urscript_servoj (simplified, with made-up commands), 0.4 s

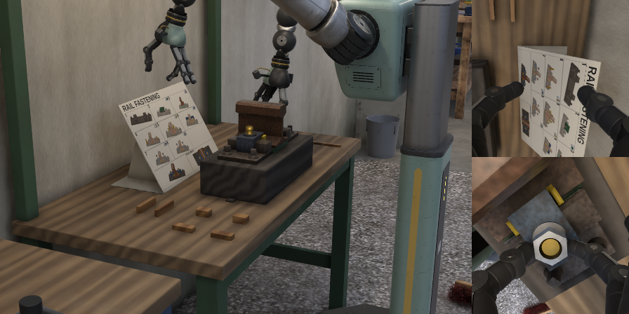R joints 110 34 -111 132 -63 -1 -143, 404 -86 207, 10 16 -98, 86 -51 0, 30, tips 0 -24 144, 23 78 145, 0 23 147, -23 89 140. L joints 136 31 -130 97 -70 18 -31, 619 259 381, 29 13 -95, 96 -1 29, 54, tips 0 37 145, 23 -102 129, 0 -35 146, -23 -100 131. Torso joints 731. Base. Camera -433 2006 752, 40 -87 -30, -91 -42 0
right: servoj([1.9168, 0.5923, -1.9423, 2.3112, -1.1032, -0.0251, -2.4887])
right: rq_move(195)
right: set_thumb([0.000, -0.024, 0.144])
right: set_index([0.023, 0.078, 0.145])
right: set_middle([0.000, 0.023, 0.147])
right: set_ring([-0.023, 0.089, 0.140])
left: servoj([2.3721, 0.5416, -2.2662, 1.6948, -1.2276, 0.3090, -0.5333])
left: rq_move(146)
left: set_thumb([0.000, 0.037, 0.145])
left: set_index([0.023, -0.102, 0.129])
left: set_middle([0.000, -0.035, 0.146])
left: set_ring([-0.023, -0.100, 0.131])
set_torso([0.731])
set_base([0.000, 0.000, 0.0000])

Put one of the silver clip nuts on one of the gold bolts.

right: servoj([1.9395, 0.6040, -1.9266, 2.3223, -1.1144, 0.0044, -2.4813])
right: rq_move(164)
right: set_thumb([0.000, -0.032, 0.144])
right: set_index([0.023, 0.092, 0.137])
right: set_middle([0.000, 0.031, 0.146])
right: set_ring([-0.023, 0.099, 0.132])
left: servoj([2.3727, 0.5419, -2.2660, 1.6958, -1.2278, 0.3089, -0.5328])
left: set_ring([-0.023, -0.103, 0.128])
set_base([0.000, 0.000, 0.0001])
